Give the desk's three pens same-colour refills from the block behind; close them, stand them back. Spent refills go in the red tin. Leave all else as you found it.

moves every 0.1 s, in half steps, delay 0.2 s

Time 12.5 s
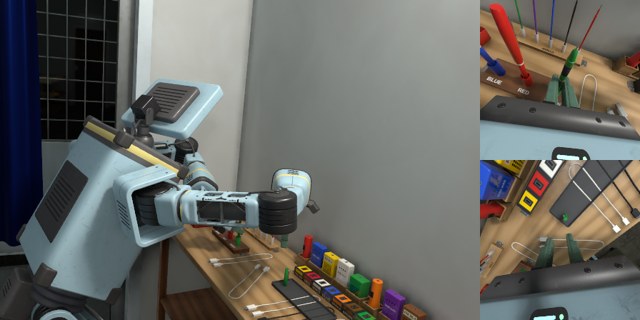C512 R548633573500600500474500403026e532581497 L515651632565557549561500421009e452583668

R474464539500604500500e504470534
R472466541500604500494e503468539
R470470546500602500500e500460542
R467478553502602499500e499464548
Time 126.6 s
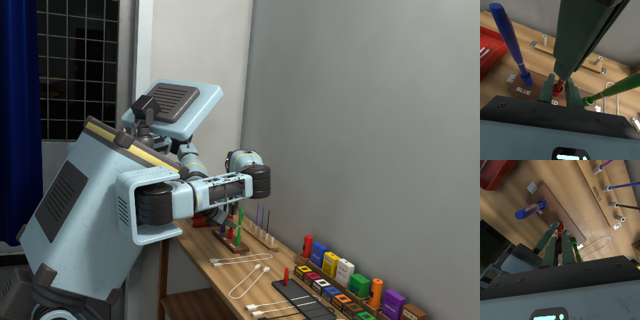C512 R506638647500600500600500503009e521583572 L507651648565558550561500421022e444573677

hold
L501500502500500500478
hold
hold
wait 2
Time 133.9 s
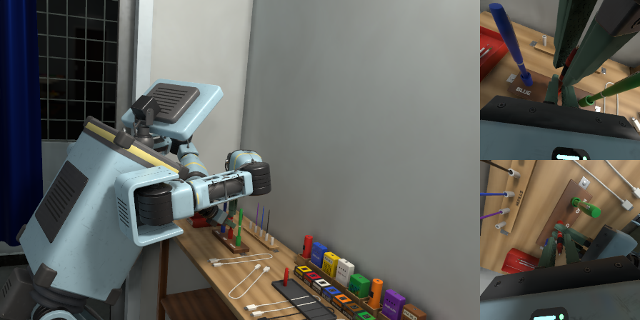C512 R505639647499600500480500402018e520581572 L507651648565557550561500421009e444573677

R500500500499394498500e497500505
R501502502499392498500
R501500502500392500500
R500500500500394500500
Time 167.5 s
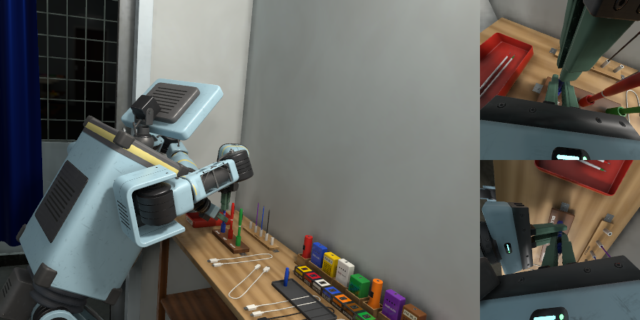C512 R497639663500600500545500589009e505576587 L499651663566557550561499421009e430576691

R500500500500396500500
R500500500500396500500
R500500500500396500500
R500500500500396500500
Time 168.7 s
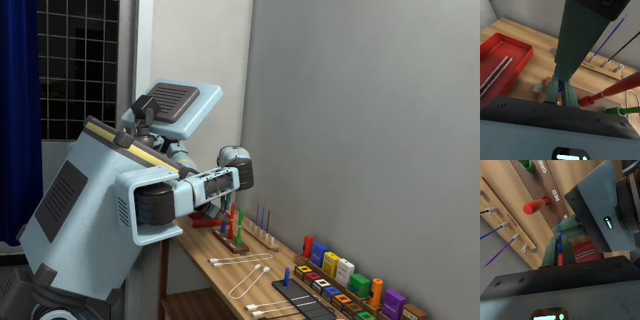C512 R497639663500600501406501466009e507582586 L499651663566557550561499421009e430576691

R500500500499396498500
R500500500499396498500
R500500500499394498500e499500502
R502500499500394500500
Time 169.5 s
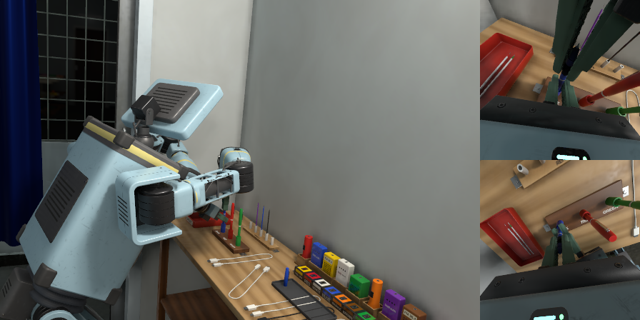C512 R497639663499600501535501407009e507584586 L499651663566557550561499421009e430576691

R501500502500396500500
R500500500500396500500
R500500500500426500500
R500500500500470500510
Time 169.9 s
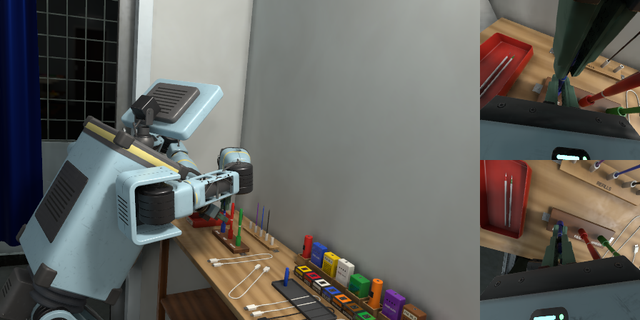C512 R497639663499600500591501459009e507585587 L499651663565557550561499421009e430576691

R500500500500494500509
hold
hold
hold
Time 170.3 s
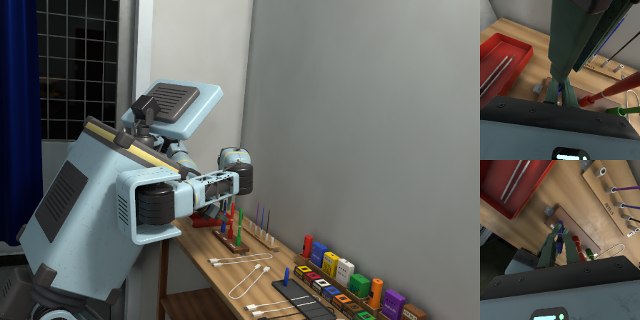C512 R497639663499600500600501492018e507585587 L499651663565557550561499421009e430576691

hold
R501500502500546500500
R501500502500590500500
R500500500500606500500
R500500500500606500500e501488496
R500500500500608500500
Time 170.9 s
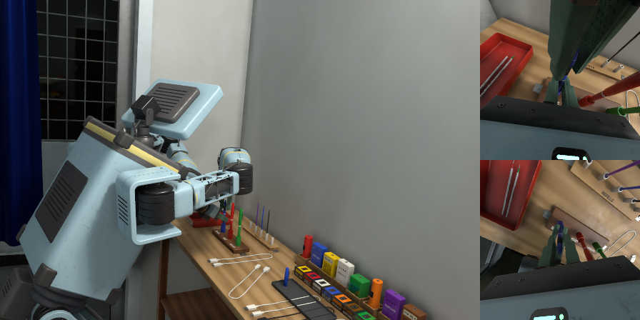C512 R497639663499600500591500459018e507585587 L499651663566557550561499421009e430576691

R500500500500608500500
R500502500500608500500
R500500500500608500500
R500500500501606502500
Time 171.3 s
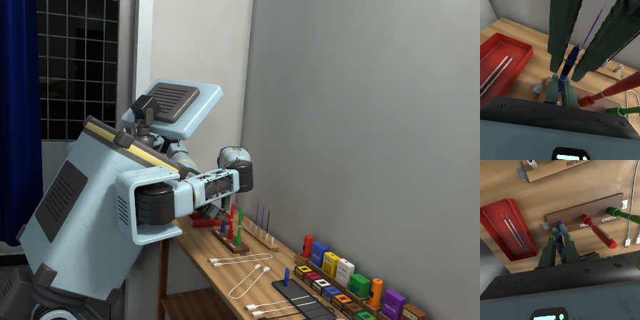C512 R497639663500600500533500406018e507583587 L499651663566557550561499421009e430576691

R500500500501606502500
R502500499500608500500
R501500502500608500500
R501502502500608500500
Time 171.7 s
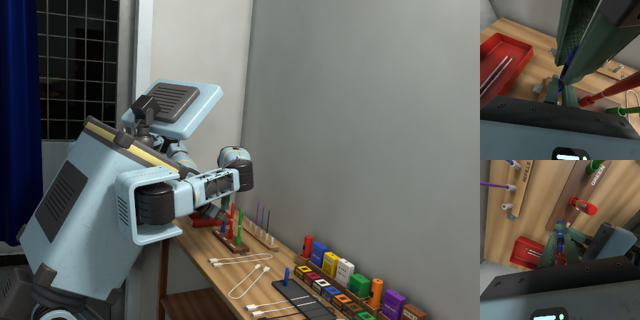C512 R497639663500600500454500411018e507583586 L499651663566557550561499421009e430576691

R500500500500608500500
R500500500500608500500
R500500500500608500500e496486501
R500500500500606500500
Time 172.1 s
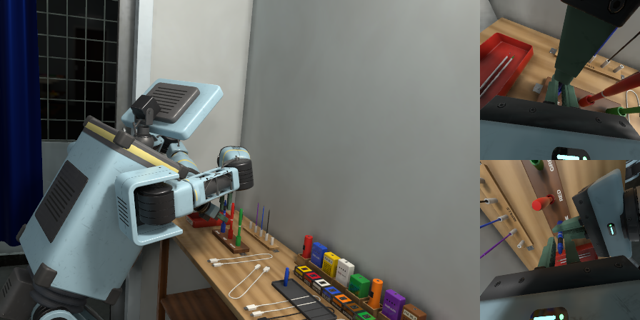C512 R498639663500600500407500463018e507582587 L499651663566557550561499421009e430576691

R500500500500606500500
R500500500501608502500
R500500500501608502500
R502500499500608500500
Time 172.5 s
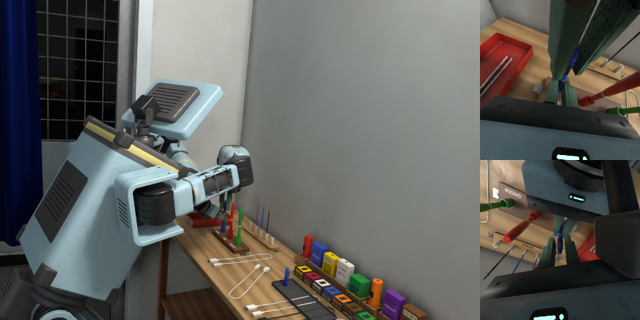C512 R497639663501600500414501551018e506579587 L499651663566557550561499421009e430576691

R500500500500608500500
R500500500500608500500
R500500500500606500500
R501500502500606500500
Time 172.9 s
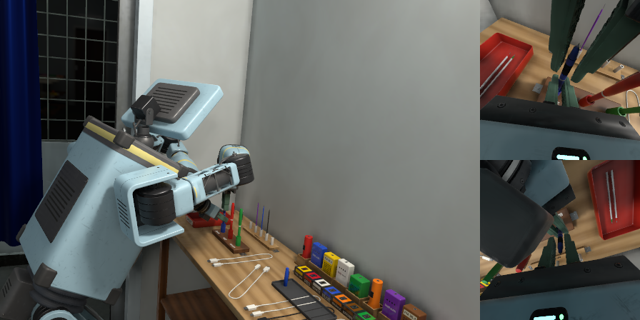C512 R497639663500600500479500598018e506578587 L499651663566557550561499421009e430576691

R500500500500608500500
R500500500501608502500e496484499
R500502500501600502500
R501500502500562500500
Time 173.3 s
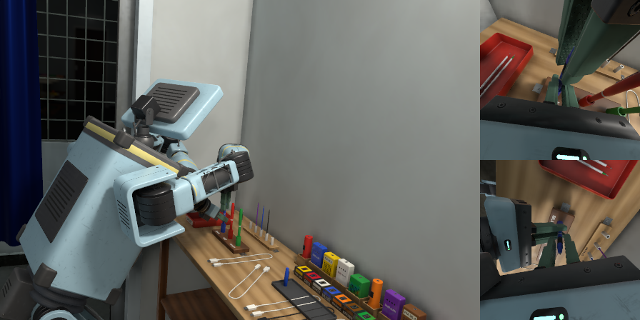C512 R497639663500600500557500582018e505576587 L499651663566557550561499421009e430576691

hold
R500500500
R500500500500500500500
hold
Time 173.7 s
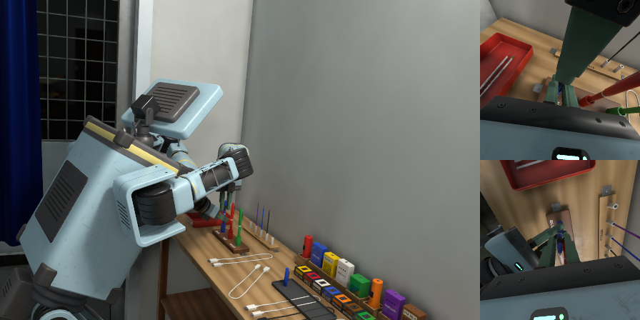C512 R497639663500600500588500547018e504574587 L499651663566557550561499421009e430576691

R500500500500500500482
hold
hold
hold
R500500500498492501500
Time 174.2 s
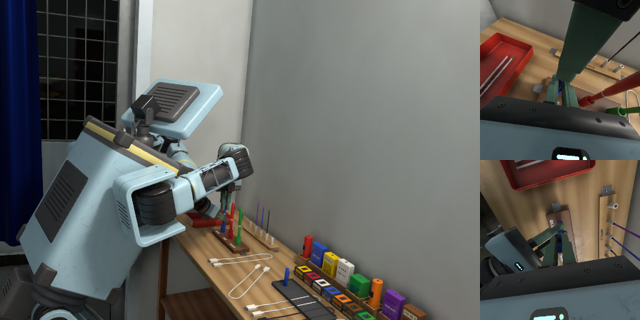C512 R497639663500600500589500546009e504574587 L499651663566557550561499421009e430576691

R500500500498454501500
R500500500500414500500
R500500500500396500500
R500500500500394500500
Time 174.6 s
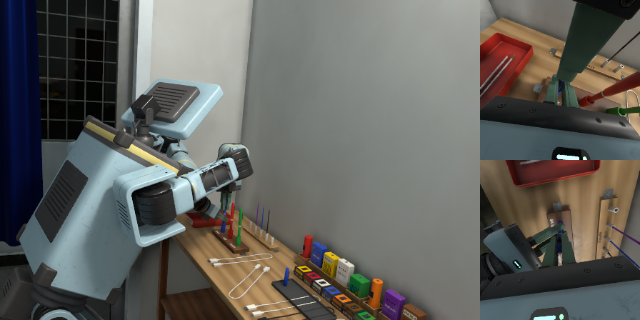C512 R497639663500600499581500559009e504574587 L499651663566557550561499421009e430576691

R500500500500394500500
R500500500500392500500
R500500500500392500500
R500500500500392500500
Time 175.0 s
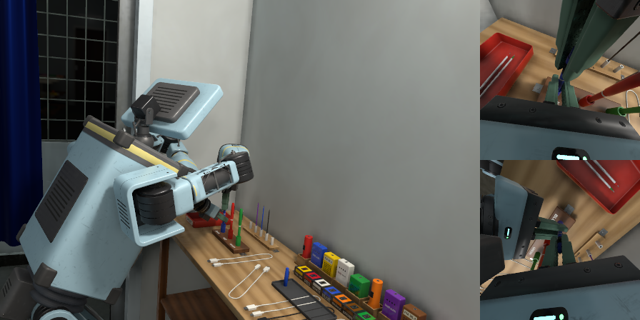C512 R497639663500600500514500599009e505577587 L499651663566557550561499421009e430576691

R500500500500394500500
R500500500500394500500
R500500500500392500500
R500500500499392498500
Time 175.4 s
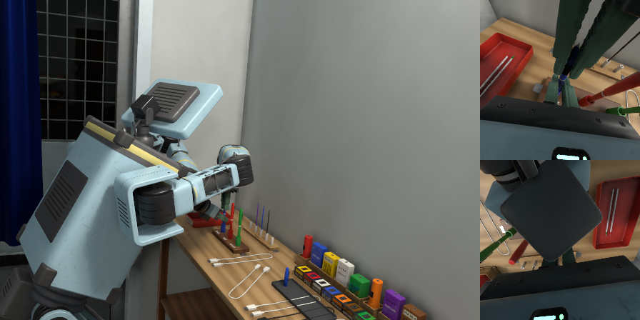C512 R497639663500600500437500578009e506579587 L499651663566557550561499421009e430576691

R500500500500392500500
R500500500500392500500
R502500499500392500500
R502500499499392498500
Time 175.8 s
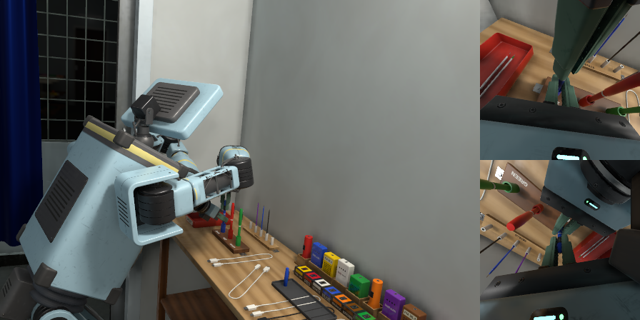C512 R497639663500600500400500508009e507581587 L499651663566557550561499421009e430576691

R500500500499394498500
R500500500500394500500
R500500500500392500500
R502500499499392498500
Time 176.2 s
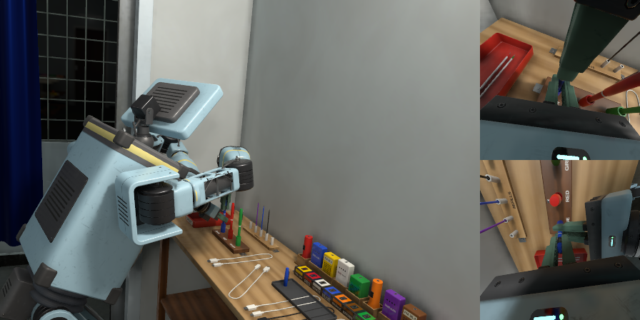C512 R497639663500600500426501433009e507582586 L499651663565557550561499421009e430576691

R502500499499392498500
R500500500500392500500
R500500500500392500500
R500500500499392498500
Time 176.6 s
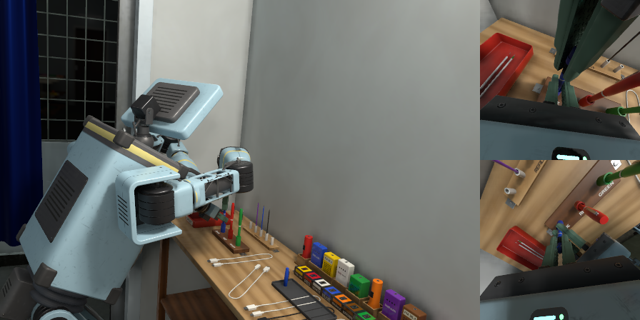C512 R497639663500600500499500400009e507584586 L499651663565557550561499421009e430576691

R501500502499392498500
R501500502500392500500
R500500500500394500500
R500500500500400500500
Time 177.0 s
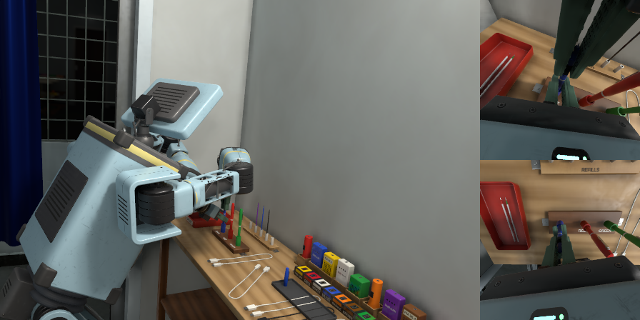C512 R497639663500600500572500431009e507585587 L499651663565557550561499421009e430576691

R500500500500438500500
R500500500500478500510
R500500500500496500509
hold
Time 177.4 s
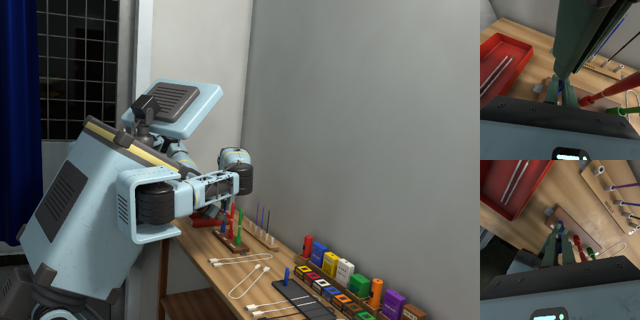C512 R497639663499600500600501491009e507585587 L499651663565557550561499421009e430576691

hold
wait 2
R501500502500538500500e499492498
R501500502500576500500
R500500500500588500500
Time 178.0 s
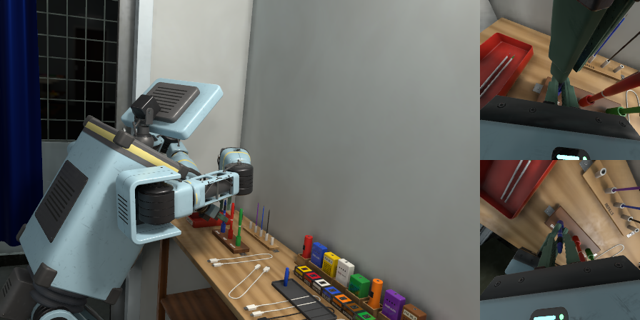C512 R497639663499600500600501492018e507585587 L499651663565557550561499421009e430576691

R500502500500588500500
R500500500500588500500
R500500500500588500500
R500500500500588500500
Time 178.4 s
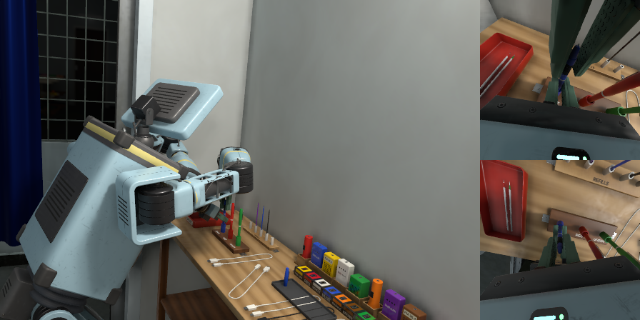C512 R497639663500600500577500436018e507584587 L499651663565557550561499421009e430576691

R500500500501588502500
R500500500501588502500
R501500502500582500500
R501500502500550500500
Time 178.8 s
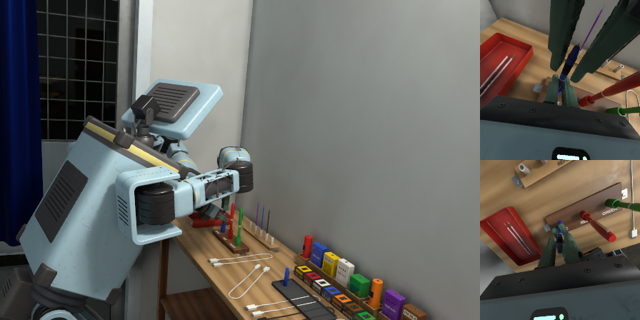C512 R497639663500600500521500402018e507584586 L499651663565557550561499421009e430576691

R500500500500518500500
hold
hold
R500500500500498500482
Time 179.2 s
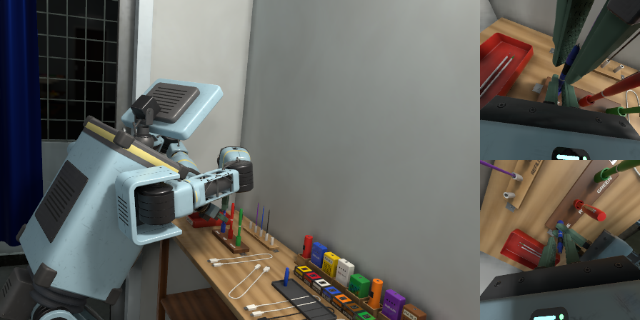C512 R497638663500600500481500402018e507583586 L499651663566557550561499421009e430576691

hold
R500500500500500500500
hold
R500500500500494500500
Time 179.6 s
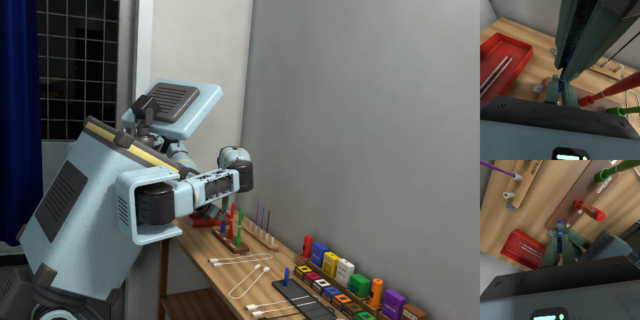C512 R497638663500600500481500402009e507583586 L499651663565557550561499421009e430576691

R500500500500462500500
R500500500500428500500
R500500500500412500500
R500498500500410500500
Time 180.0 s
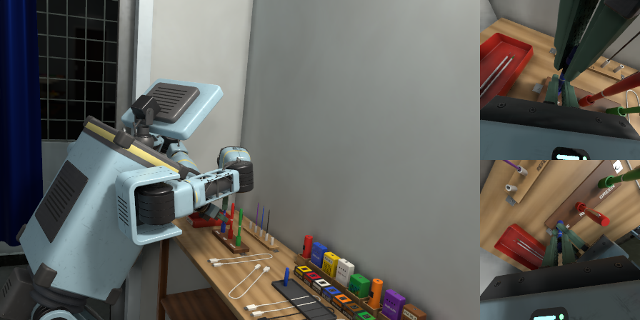C512 R497638663500600500501500400009e507583586 L499651663566557550561499421009e430576691

R500498500500410500500
R500498500500410500500
R500498500500410500500
R500498500499410498500
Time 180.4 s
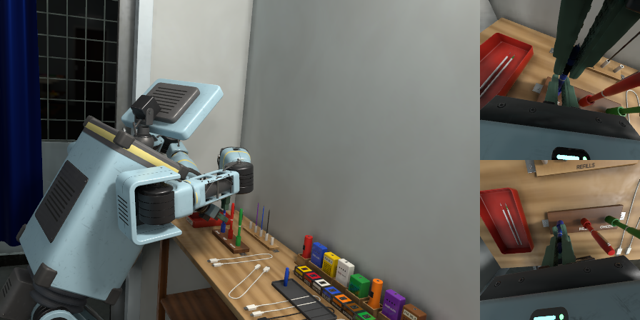C512 R497638663500600500564501423009e507584586 L499651663566557550561499421009e430576691

R500496500499410498500
R500496500500416500500
R501500502500448500500
R501502502500482500500
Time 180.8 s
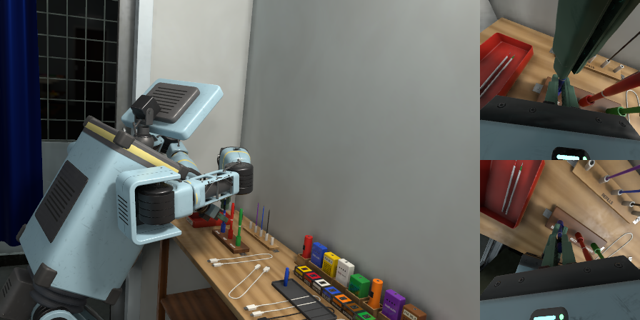C512 R497638663500600500598500481009e507585587 L499651663565557550561499421009e430576691

R500500500
hold
R502498499
R500488500
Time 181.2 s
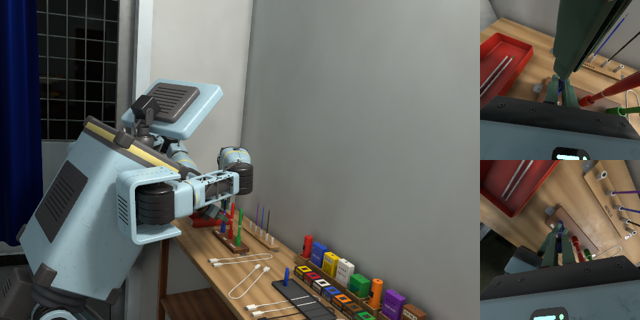C512 R497638663500600500600500496009e507585587 L499651663565557550561499421009e430576691

R500472500
R500452500
R501438498
R503440480500504500500
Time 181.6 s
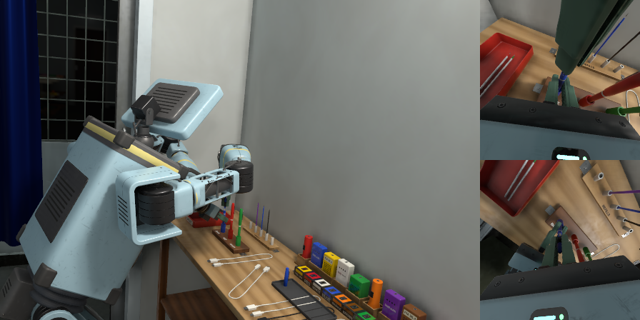C512 R497633663500600500600500496009e507583586 L499651663565557550561499421009e430576691

R509454458498508501500e531466464 L501502502501500502513
R514474427498512501500
R518490405500516500500 L502498499
R520500394499518502500 L499500498
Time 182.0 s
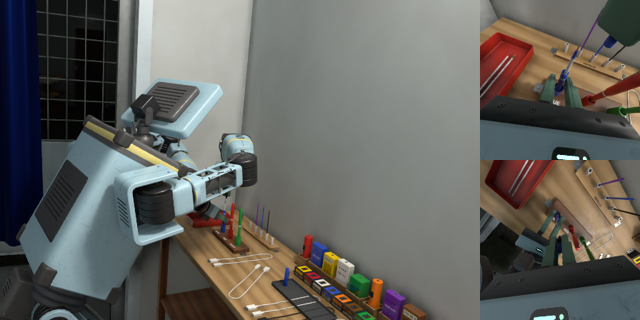C512 R499622656500600500600500492009e510576583 L499651664565557550561500421022e430576691

R520498394499518502500 L500496500
R518500395498518501500 L500486500
R518500395498518501500 L500470500
R517498401498516501500 L500452500
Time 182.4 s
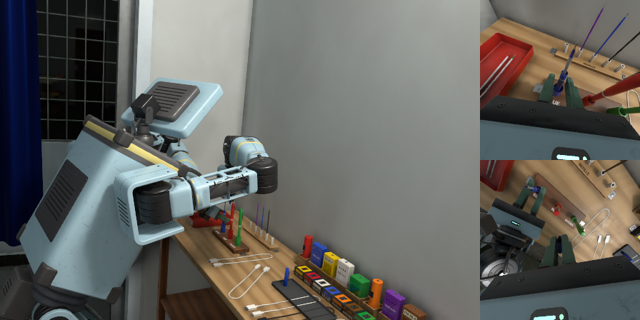C512 R503621634500600501598500478009e525575563 L499651663565557550561500421022e430576691

R516498412498514501500 L500442500
R511500437498512501500e515490435 L500450500
R507500460 L500466500e491476496
R503500482500502500500 L500482500e495482497
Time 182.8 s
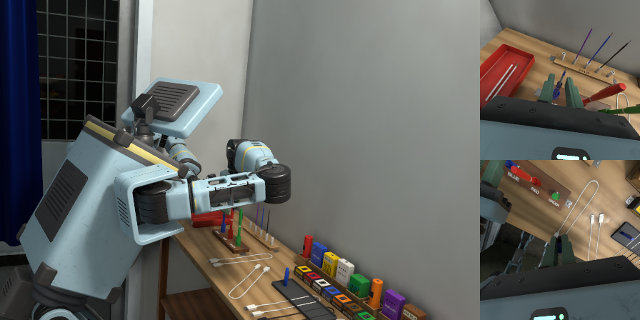C512 R506621613500600500594500467009e533575544 L499640663565557550561500421022e427570692

Le499492498
R500502500
hold
hold
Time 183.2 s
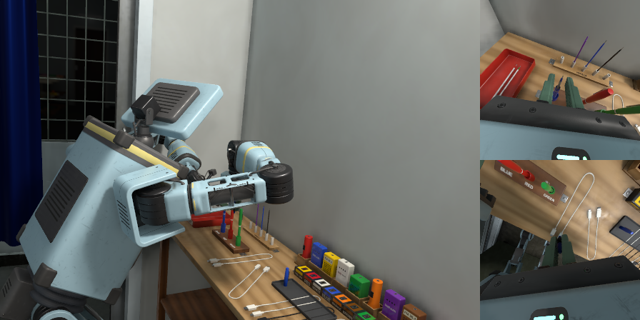C512 R507621610500600500594500465009e533574538 L499637663565557550561500421022e425567692

L500500500500500500478
hold
hold
hold
hold
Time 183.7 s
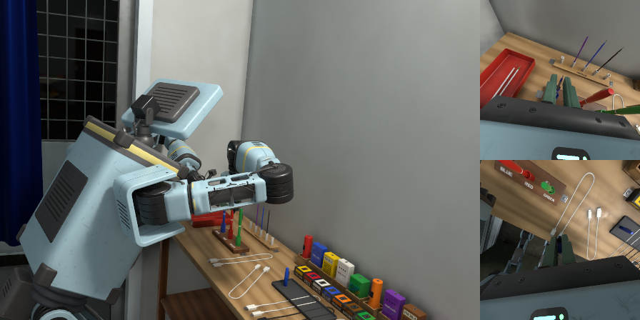C512 R507621610500600500594500465009e533574538 L499637663565557550561500421006e425567692

hold
L498488501
L498470501
L500448500500498500500e481464499
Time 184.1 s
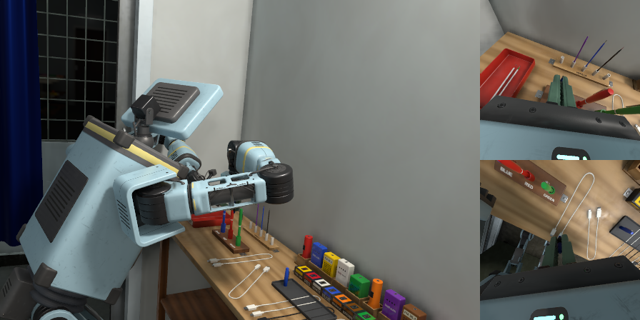C512 R507621610500600500594500465009e533574538 L499637663565557550561500421003e425567692

L500430500e474452497
L500418500500500500500e468450497
L498420501498500501500e466456497
L496436499492502509500e464476506
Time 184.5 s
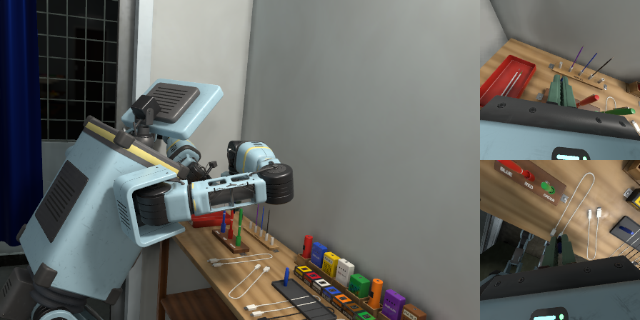C512 R507621610500600500594500465009e533574538 L499627663565557550561500421003e421560691

L491452498487502518500e467494514
L487472499484504525500
L487488498481504528500
L490498501482504530500
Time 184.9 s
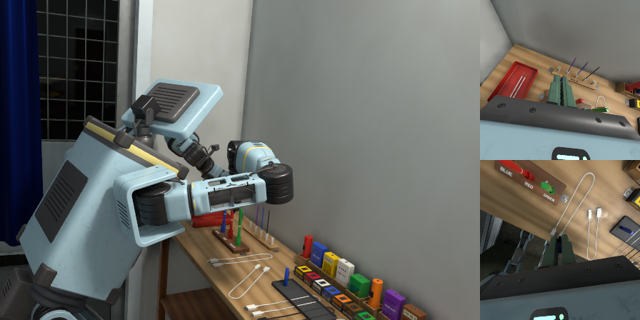C512 R507621610500600500594500465009e533574538 L498613663563562547560499420003e414554693

L491502507482502532500
L496508514485500534500
L498510515487500535500
L501512516487500535500e524502489
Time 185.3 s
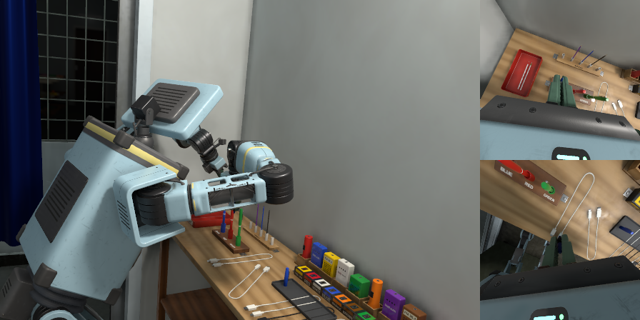C512 R507621610500600500594500465009e533574538 L495610664546582535558503419003e411554694

L504512520489500534500
L505514524492500536500
L503518524492500536500
L501518527491500534500
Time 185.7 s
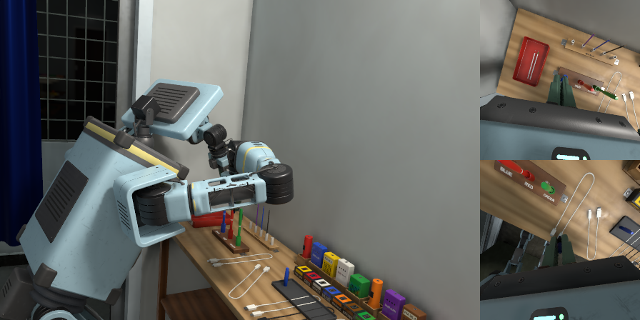C512 R507621610500600500594500465009e533574538 L496613668522594527556510418003e416555692

L500522529491500534500e541516482
L498528536492498536500e540518480
L494536545491498534500e539524483
L486552558492498529500
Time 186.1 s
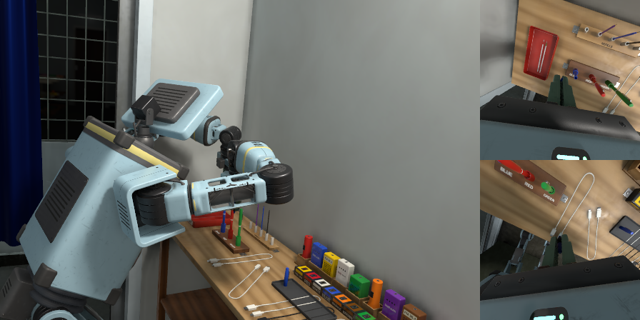C512 R507621610500600500594500465009e533574538 L496617673496598520552519417003e425559688

L476564569494496523500
L472570575495496518500
L471570573496496516500
L474566568498496513500
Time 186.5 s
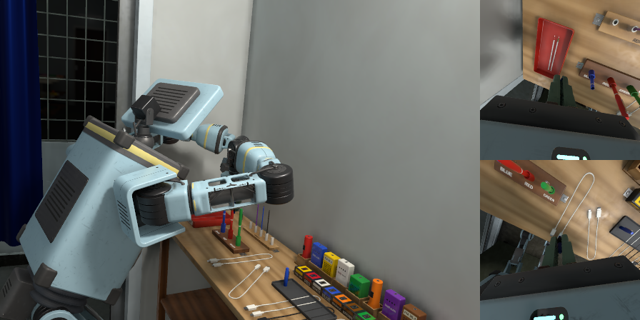C512 R507621610500600500594500465009e533574538 L493628686474596514549525416003e431567687

L477558559497496511500e507536504
L483542542498498509500
L491524526499500504500
L497512511
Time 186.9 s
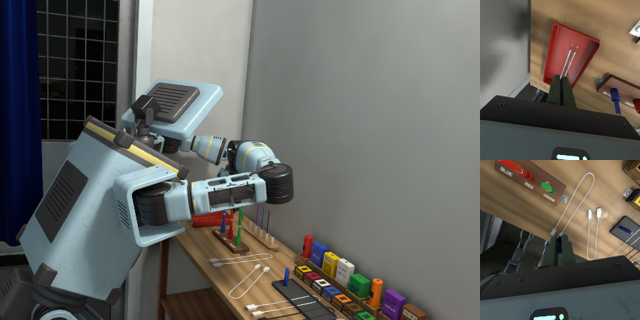C512 R507621610500600500594500465009e533574538 L488642701463593509549528417003e432577690

hold
hold
hold
L500510500499498502500
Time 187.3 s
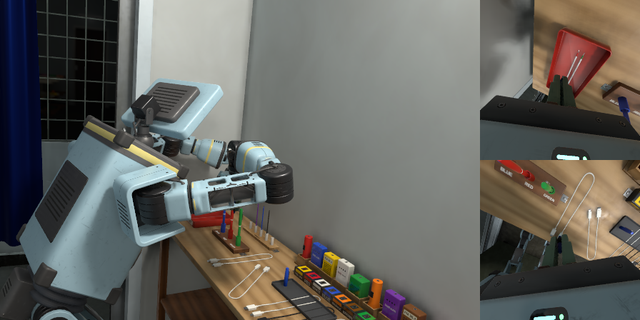C512 R507621610500600500594500465009e533574538 L486646704461592509548528417003e432579690

L500524500498498507500
L498544499497498511500
L498558499496496514500
L498560501497496511500
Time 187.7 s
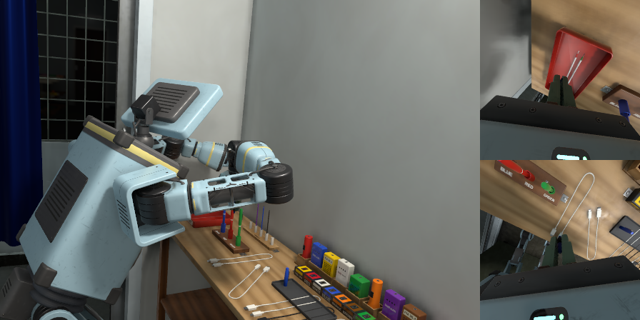C512 R507621610500600500594500465009e533574538 L486649704458591508548529417003e434582689

L500552500498498509500
L500538500
L500528500
L500514500
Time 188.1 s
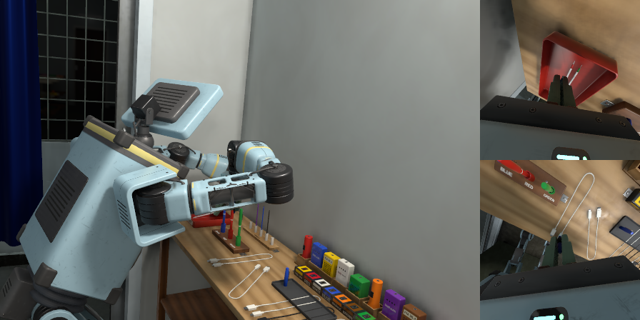C512 R507621610500600500594500465009e533574538 L486662704451587504548531418003e440592684

L500506500500500500515
hold
hold
hold
